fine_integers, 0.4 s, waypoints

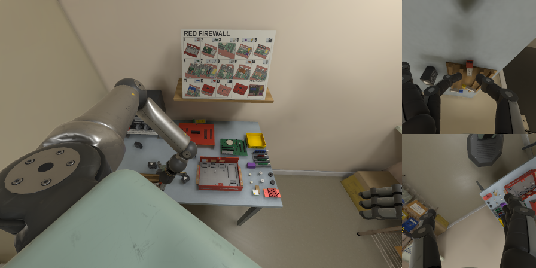R 384 -272 1329, 0 0 -100, 0 100 0, 126, tips 0 -75 145, 23 74 147, 0 74 147, -23 74 147. L 253 391 909, -27 43 -86, -80 -60 -5, 25, tips 0 22 145, 23 -103 129, 0 -21 146, -23 -100 131. Base. Camera 119 43 1656, 53 36 -76, 56 -83 0
38375,-27177,132891,-4,-31371,-9,12610,0,-7532,14509,2303,7365,14673,0,7365,14673,-2303,7365,14673,25289,39115,90885,-25061,12310,6443,2511,0,2213,14462,2303,-10303,12851,0,-2068,14637,-2303,-10023,13132,0,0,0

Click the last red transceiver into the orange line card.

38362,-27159,132896,-4,-31379,1,12610,0,-7528,14510,2303,7360,14675,0,7360,14675,-2303,7360,14675,25309,39130,87946,-25238,12156,6570,2541,0,2201,14468,2303,-10347,12913,0,-2028,14659,-2303,-10307,12901,2,0,-5
